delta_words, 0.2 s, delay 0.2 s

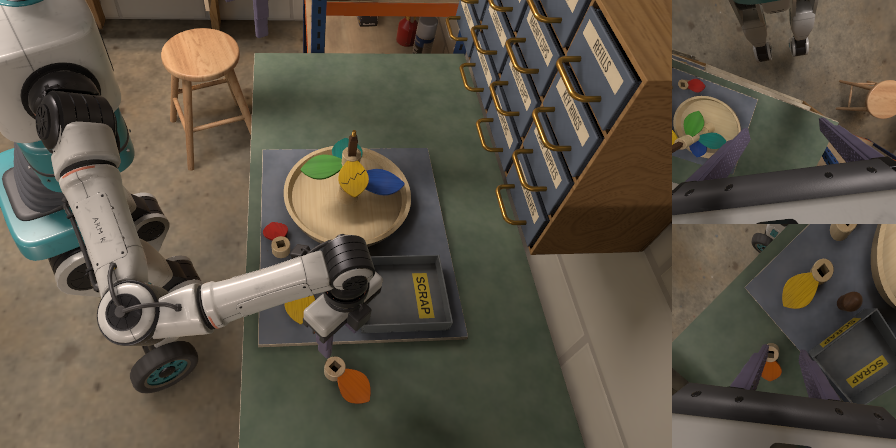R 50 886 374, 0 100 0, 71 0 70, 56. L -151 659 981, 0 100 0, -54 0 84, 128. Camera 1762, 4 82 57, 100 -5 0

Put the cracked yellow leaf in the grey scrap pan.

R right 5 up 50 away 84 cw 10 L right 0
